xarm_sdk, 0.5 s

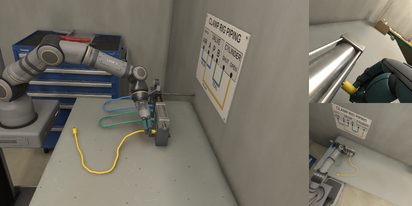R 600 -147 57, 21 -10 -97, -3 -99 10, 4, tips 11 30 104, 18 49 105, 5 44 106. Base. Camera 524 -857 571, 11 87 -48, 99 -8 9
arm.set_servo_cartesian([599.6, -146.8, 56.7, 174.3, -12.2, -0.3])
arm.set_gripper_position(43)
arm.move_thumb(11.3, 29.8, 104.3)
arm.move_index(17.9, 48.8, 104.8)
arm.move_middle(4.9, 44.1, 106.0)
base.move(0.0, 0.0, 0.0)

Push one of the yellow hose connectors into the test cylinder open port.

arm.set_servo_cartesian([608.4, -146.6, 56.1, 174.4, -13.0, -0.2])
arm.set_gripper_position(0)
arm.move_thumb(18.2, 66.0, 84.2)
arm.move_index(16.7, 32.3, 97.5)
arm.move_middle(3.0, 24.2, 93.2)
base.move(0.3, 0.0, 0.0)
